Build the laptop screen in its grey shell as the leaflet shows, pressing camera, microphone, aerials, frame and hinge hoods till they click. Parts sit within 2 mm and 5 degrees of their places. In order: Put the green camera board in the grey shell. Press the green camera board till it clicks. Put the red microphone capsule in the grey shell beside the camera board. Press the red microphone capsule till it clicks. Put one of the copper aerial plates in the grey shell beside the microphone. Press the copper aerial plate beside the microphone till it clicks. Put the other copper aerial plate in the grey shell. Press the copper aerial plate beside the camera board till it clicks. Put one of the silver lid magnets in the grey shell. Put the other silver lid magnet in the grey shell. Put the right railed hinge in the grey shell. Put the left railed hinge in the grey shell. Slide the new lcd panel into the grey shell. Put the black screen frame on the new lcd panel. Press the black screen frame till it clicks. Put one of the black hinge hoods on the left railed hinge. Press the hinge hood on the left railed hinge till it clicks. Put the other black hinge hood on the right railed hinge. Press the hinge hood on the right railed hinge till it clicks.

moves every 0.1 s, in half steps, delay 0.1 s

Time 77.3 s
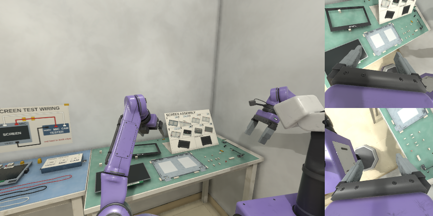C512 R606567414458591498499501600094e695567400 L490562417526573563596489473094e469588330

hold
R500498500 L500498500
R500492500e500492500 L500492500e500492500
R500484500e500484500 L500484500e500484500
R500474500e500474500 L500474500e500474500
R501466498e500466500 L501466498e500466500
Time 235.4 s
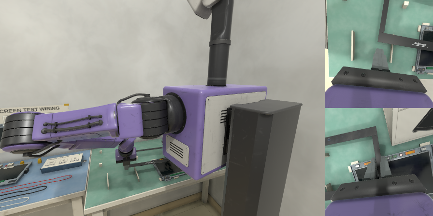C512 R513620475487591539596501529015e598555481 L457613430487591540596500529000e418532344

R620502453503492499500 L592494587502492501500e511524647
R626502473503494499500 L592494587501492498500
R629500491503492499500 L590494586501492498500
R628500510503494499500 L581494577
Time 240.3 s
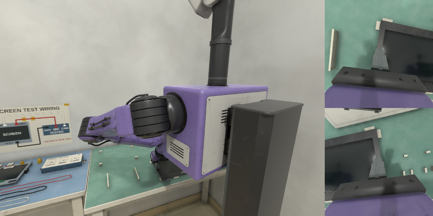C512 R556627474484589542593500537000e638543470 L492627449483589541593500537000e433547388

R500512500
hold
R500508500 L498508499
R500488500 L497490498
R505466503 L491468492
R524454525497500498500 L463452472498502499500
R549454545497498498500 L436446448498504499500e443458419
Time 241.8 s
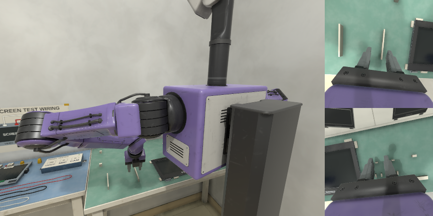C512 R579619486485592536592500539030e657522452 L459616423488590541596500528044e419530337

R591492513492498497500e529442436 L393502418500508500500
R608490521492498497500 L393502418500506500500
R622490535 L393502418500506500500
R622492551 L396500418500508500500
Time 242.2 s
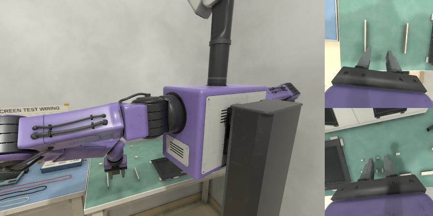C512 R595617488486594532592500540030e662513440 L441616409490590542597500524044e428527312

R620494569 L403498425e556484422
R616496578 L412498433499508502500
R613498583503500499500e497478498 L425498446
R609498586504500500500 L438498456497504501500
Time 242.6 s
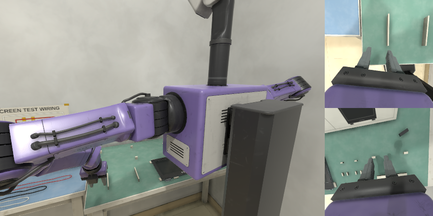C512 R615616499486594531592500540030e662507436 L425615396491590542598500520044e437525300

R601498588506500502500 L462496471
R586498592505500503500 L482498484500502500500
R563500599507498504500
R537502606510496504500
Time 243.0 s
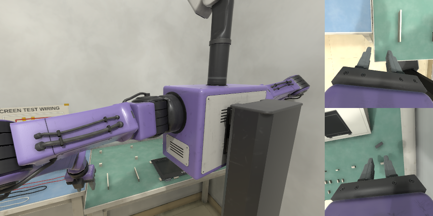C512 R631616514485593534592500540030e662509439 L418615391492591542598500518044e440524297

R507504616511496505500
R484504622514496504500
R464506628515494507500
R454506632517494506500
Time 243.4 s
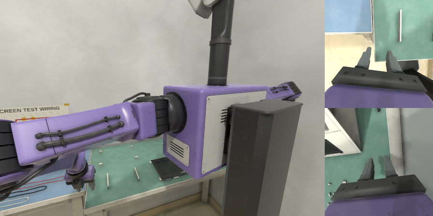C512 R633617534481590539591500542030e659519448 L418615391492590542598500518044e440524297

R449510633518494509500
R449512633522492509500
R453516626522492509500
R458516618522492509500e433564569
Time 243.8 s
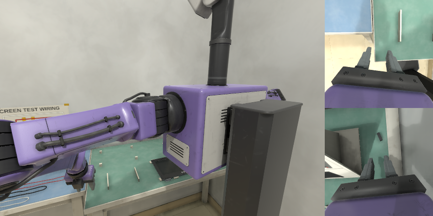C512 R625618557475584548589501546030e650529462 L418615391492590542598500518044e440524297

R466518595516494508500
R475518569
R484514540
R491508518 L500500500
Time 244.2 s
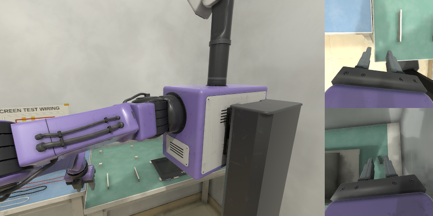C512 R620621573469579553587500549030e640537470 L418615392492591542598500518044e440524297

R497504505
hold
hold
hold
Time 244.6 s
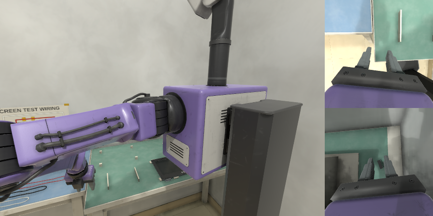C512 R619622574470579554587500549030e639538471 L418615392492590542598500518044e440524297

R498516499500498500489
R498528499
R498536499500496500500
R498532499
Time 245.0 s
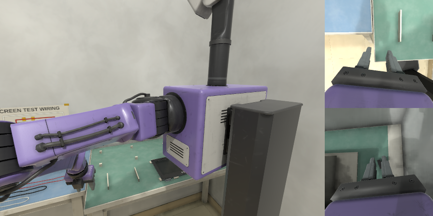C512 R619625574469579553586500550019e637541472 L418615392492590542598500518044e440524297

R497522501
R498516499
hold
hold
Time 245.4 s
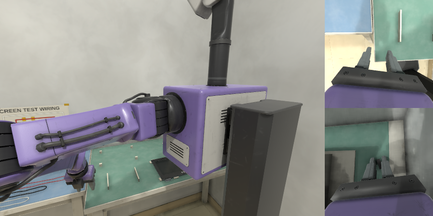C512 R619629574468579553586500551019e636543472 L418615392492591542598500518044e440524297

hold
R500500500500502500490
hold
hold
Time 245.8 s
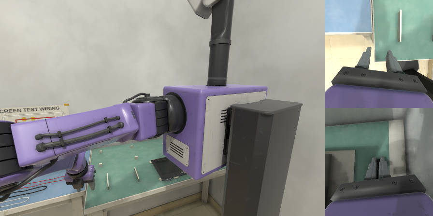C512 R619629574469579553586500550010e636543472 L418615392492591542598500518044e440524297

R502500501500500500497
hold
hold
R500498500
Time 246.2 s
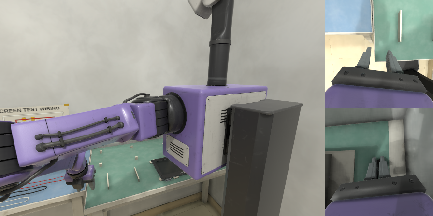C512 R619629574469579553586500550010e636543472 L418615392492591542598500518044e440524297

R500492500
R500486500
R500472500
R498464499
R500466500
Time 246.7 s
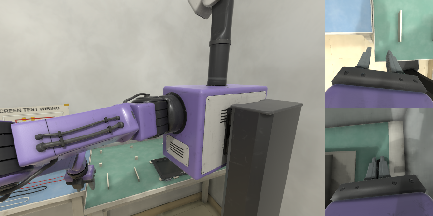C512 R619626574469579553586500550010e638540472 L418615392492591542598500518044e440524297

R500476500
hold
hold
hold
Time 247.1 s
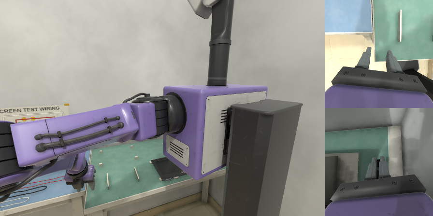C512 R619622574469579553586500550010e639538471 L418615392492590542598500518044e440524297

R502496485498500499500
R508494469497502498500
R518488445497504498500
R524486428495506497500
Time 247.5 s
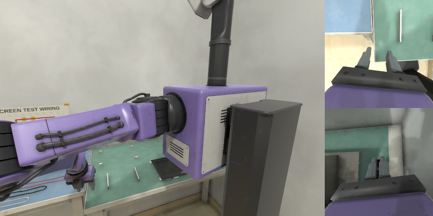C512 R619621571470579553587500550010e643535468 L418615392492591542598500518044e440524297

R532486404490508494500
R537486386485508493500
R543488373482508491500
R545490365479508492500
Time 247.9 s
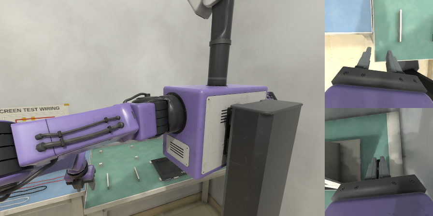C512 R625619555475583550589499546010e654526457 L418615392492591542598500518044e440524297

R545494365479510492500e543438425
R541494368481512493500e534434427
R528498378487514494500e523440441
R509500392490518496500e516448449
